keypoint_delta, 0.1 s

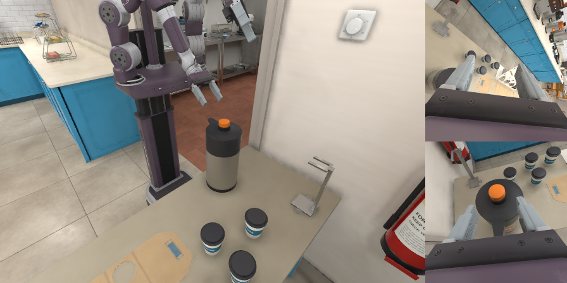R -1 334 767, 50 60 -62, -78 1 -62, 70. L 114 83 739, 34 58 -74, -43 -61 -67, 72. Base. Camera 733, 0 58 82, 100 -1 0

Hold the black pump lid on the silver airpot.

R481492525499501500498501500 L500500500501500500501500500 B500500500
